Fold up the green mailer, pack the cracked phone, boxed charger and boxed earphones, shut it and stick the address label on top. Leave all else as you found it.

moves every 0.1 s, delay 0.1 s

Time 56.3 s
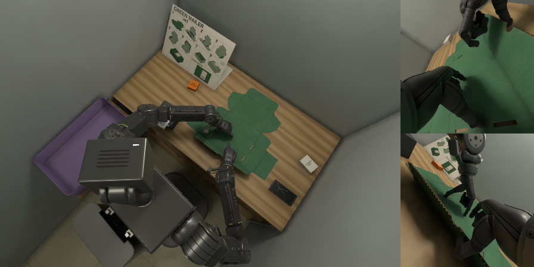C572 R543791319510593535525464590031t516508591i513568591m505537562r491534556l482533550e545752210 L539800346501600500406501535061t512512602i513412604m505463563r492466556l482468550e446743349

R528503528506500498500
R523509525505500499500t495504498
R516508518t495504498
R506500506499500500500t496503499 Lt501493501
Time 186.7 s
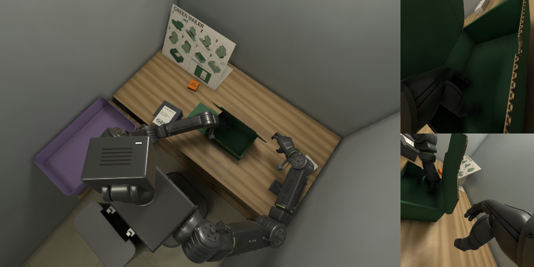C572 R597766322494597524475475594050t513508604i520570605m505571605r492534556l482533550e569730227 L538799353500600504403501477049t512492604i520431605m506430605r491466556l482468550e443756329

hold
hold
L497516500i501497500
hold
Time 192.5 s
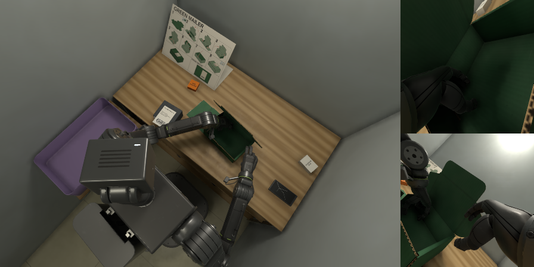C572 R559766313521575563523434572050t513508604i520570605m505571605r492534556l482533550e519760201 L539799353502600504403502477040t514481603i520428606m505430606r491466555l482468550e443757329

R509503538 Lt499533498i502506500
R520502535 Lt499532496i501506499
R526499533e521501535 Lt499531495
R529498532
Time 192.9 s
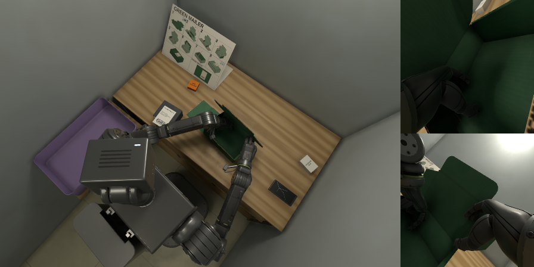C572 R564767326522574564524433570050t513508604i520570605m505571605r492534556l482533550e521762214 L539800353500600504403501477062t512503604i521430605m505427605r491466555l482468550e444756329

R530498532 Lt500504499m500499500
R530501531 Lt501483504i499505501m500501501
R529506529 Lt501479504i499506501m500503501
R527510526m500502501 Lt501481502i498507501m500504501
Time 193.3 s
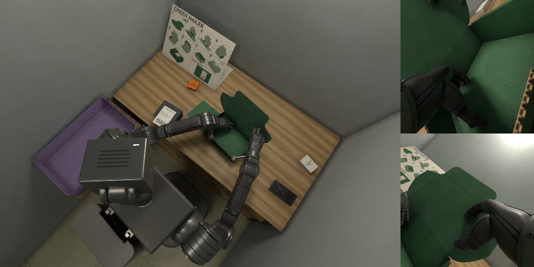C572 R574767336522574564524433570049t513508604i520570605m505569604r492534556l482533550e531760225 L538800353503600504403503477070t512508603i521427605m505424605r491466555l482468550e443757329

R524514524m500503501 Lt501480501m500505500
R518512516499500500500 Lt501479500m500507500
R509504504497499501500m500505501 Lt502479499i498509500m500508500
R500495488494497502500 Lt502479499i498510500m500506500
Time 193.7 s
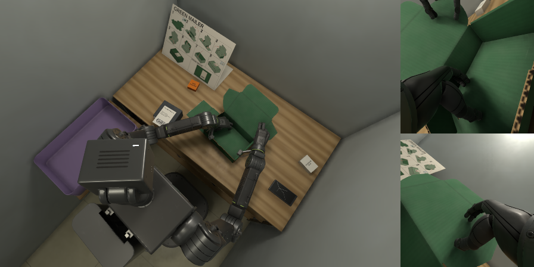C572 R580770341521574563523433571049t513508604i520570605m506569605r492534556l482533550e537757230 L538800352501600504403502477059t512499604i521426605m505428605r491466555l482468550e443756329

R492487474491494503500m499504501 Lt502480499i498511500
R491486463489492503500 Lt502481498m500504500
R495489456488490503500 Li498512500
R499495452487488503500 Lt503481499
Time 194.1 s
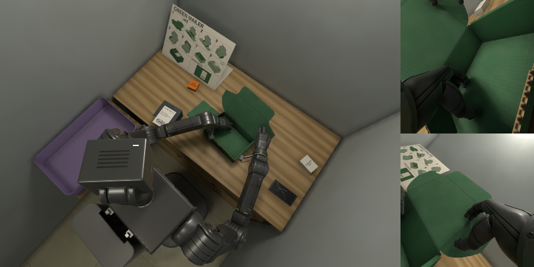C572 R577766330515582556519442579051t513508604i520570605m505573606r492534556l482533550e542755219 L538800352501600504403502478049t511491603i520427605m505431605r491466555l482468550e443756329

R503499450486486503500m500499500 Li498512500
R509502453486486503500m500498499e536464457 Lt503488500i498512500
R521505460486486502500e535463471 Lt503489500i498513500m501499501
R528506470487487502500 Lt504490500m500498500
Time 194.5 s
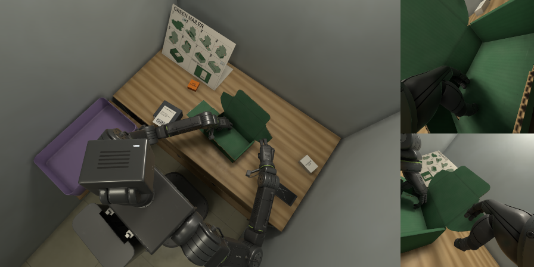C572 R580766313505590544507456589050t513508604i520570605m505571605r492534556l482533550e554744204 L538799352501600504403502478045t511487604i520427606m505432605r491466555l482468550e443757329

R529505480489489501500m500499500 Lt504491500i499514499m500497500
R522504488492492501500 Lt504492501m500497500
Lt504493501
R505501500 Lt504493501i499512499
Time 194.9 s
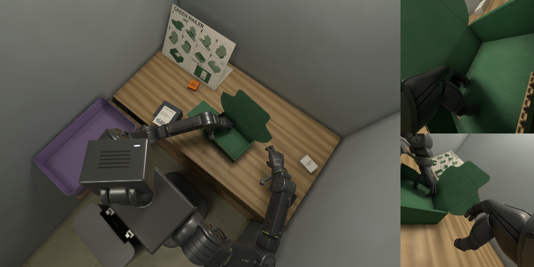C572 R588768307500594535498465594050t513508604i520570605m505571605r492534556l482533550e560737203 L538799353500600504403501477044t512488604i520434605m505430605r491466555l482468550e444756330

Lt504494500
Lt504495500i499505500
R500501502 Lt504496500i499504500
Lt504497500i499502500
Li500501500
Lt504498501i500500501
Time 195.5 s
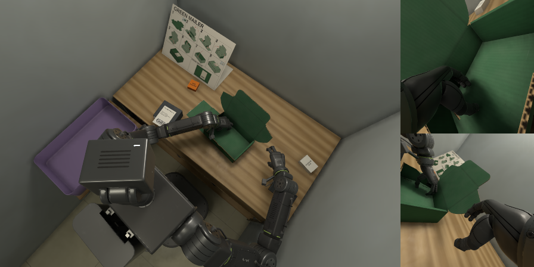C572 R588768307499594535498465594050t513508604i520570605m505571605r492534556l482533550e561737203 L538799353500600504403501478043t512488604i519435605m506430605r491466555l482468550e444756330

R499502502 Lt504499501i500499501
Li500498501m499500500
Lt504500501i500496501
Lt504501501i500495501
Lt504502500i500494500
Lt504503500i500493500m501500500
Lt504504500i500492500
R502501503 Lt504505501i500491501
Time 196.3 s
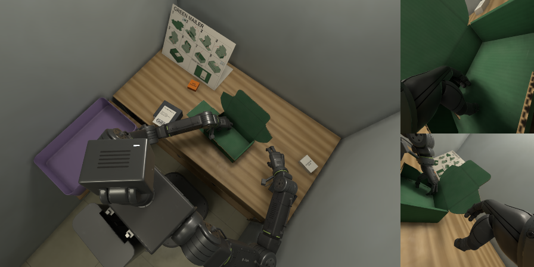C572 R588768307499594535498465594050t513508604i520570605m505571605r492534556l482533550e560737203 L538799353500600504403501478043t513488604i519435605m505430605r491466555l482468550e444756330

R509499511500502500500 Li500490500
R517499520500503500500 Lt504506501i501489500
R522502528499503500500 Lt504508501i501488500
R523505530499502500500 Li501490500
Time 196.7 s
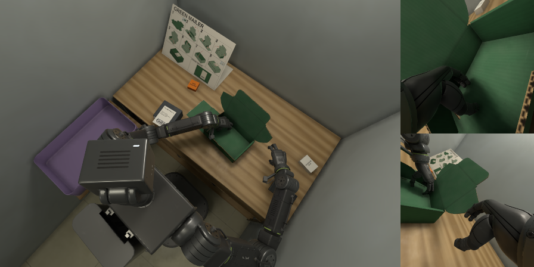C572 R592768312500594535500465594050t513508604i520570605m505571605r492534556l482533550e562738209 L538799353499600504403500478045t513488604i520430605m506430605r491466555l482468550e444756330

R512506527 Lt504509501
R500503521 Lt504510500i500491500m499499500
R489501517500501499500
R485500514 Lt503510500
